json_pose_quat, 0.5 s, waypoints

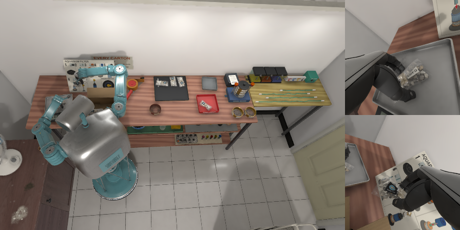R 570 -229 211, 0 0 -100, 100 -3 0, 20, tips 16 26 124, 22 61 125, 4 61 126. L 612 5 49, 0 -1 -100, -99 -14 0, 61, tips 15 -9 124, 21 -85 125, 4 -84 125. Base. Camera -669 134 1734, 29 -40 -87, -70 -70 10
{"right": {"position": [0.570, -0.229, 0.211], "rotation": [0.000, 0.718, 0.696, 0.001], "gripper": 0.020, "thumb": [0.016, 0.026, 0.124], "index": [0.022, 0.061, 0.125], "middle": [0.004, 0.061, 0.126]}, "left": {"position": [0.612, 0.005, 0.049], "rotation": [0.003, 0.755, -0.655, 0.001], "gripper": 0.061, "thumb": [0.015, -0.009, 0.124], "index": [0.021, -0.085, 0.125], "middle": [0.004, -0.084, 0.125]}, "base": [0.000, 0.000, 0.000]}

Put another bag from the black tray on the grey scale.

{"right": {"position": [0.570, -0.229, 0.212], "gripper": 0.005, "thumb": [0.016, 0.034, 0.123], "index": [0.021, 0.056, 0.124], "middle": [0.004, 0.058, 0.125]}, "left": {"position": [0.612, 0.005, 0.060], "gripper": 0.069, "thumb": [0.015, -0.004, 0.125], "index": [0.021, -0.089, 0.126], "middle": [0.004, -0.089, 0.125]}}
